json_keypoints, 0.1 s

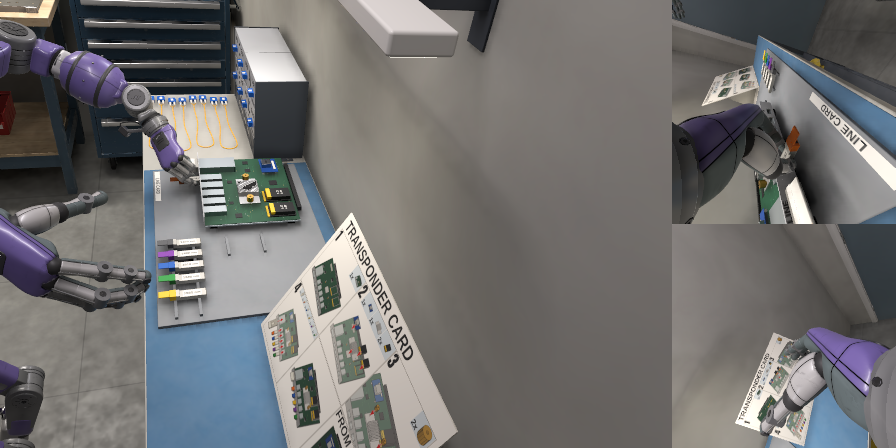R 420 -356 414, 86 43 -26, 35 -89 -30, 96, tips 15 -12 123, 21 106 124, 4 106 125, -13 107 122. L 526 316 40, 63 1 -77, 0 100 2, 5, tips 17 -33 124, 15 -61 126, 6 -45 63, -10 -43 56. Base. Camera 487 -845 815, 28 74 -61, 96 -27 11
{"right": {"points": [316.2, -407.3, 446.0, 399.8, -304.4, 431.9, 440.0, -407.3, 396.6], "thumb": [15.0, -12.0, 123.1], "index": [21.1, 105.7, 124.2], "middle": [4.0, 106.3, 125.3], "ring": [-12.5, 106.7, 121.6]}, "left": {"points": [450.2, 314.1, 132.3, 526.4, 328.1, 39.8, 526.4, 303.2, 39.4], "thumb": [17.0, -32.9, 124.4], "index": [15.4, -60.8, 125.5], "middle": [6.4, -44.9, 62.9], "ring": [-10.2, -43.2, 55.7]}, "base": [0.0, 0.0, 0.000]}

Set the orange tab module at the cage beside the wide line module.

{"right": {"points": [317.6, -407.4, 445.6, 401.1, -304.4, 431.4, 441.4, -407.3, 396.1]}, "left": {"points": [453.6, 314.0, 131.8, 530.2, 325.8, 39.6, 530.2, 305.8, 39.3], "thumb": [16.2, -39.9, 122.4], "index": [16.4, -53.8, 123.5], "middle": [6.3, -45.0, 63.0], "ring": [-10.2, -43.3, 55.7]}}
